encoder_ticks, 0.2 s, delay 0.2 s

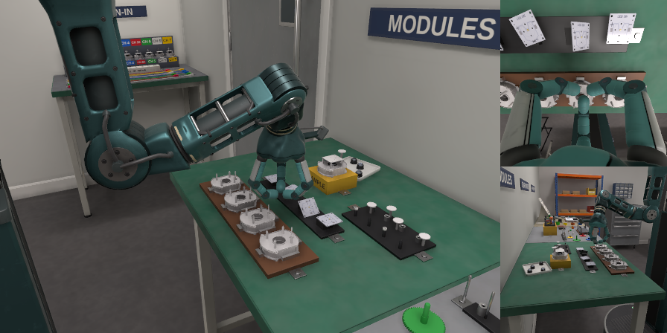R joints 21 -5 119 38 -97 120, 369 -40 66, 0 0 -100, -65 -76 0, 13, tips 0 -15 136, 12 7 136, -13 7 136. Torso joints 749. Base. Camera -45 -535 429, 52 75 -42, 82 -58 -2
2288,1994,3402,2476,949,3414,13,0,-15,136,12,7,136,-13,7,136,749,0,0,2048

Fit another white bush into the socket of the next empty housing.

2313,2172,3172,2478,980,3369,12,0,-15,136,12,7,136,-12,7,136,749,0,0,2048
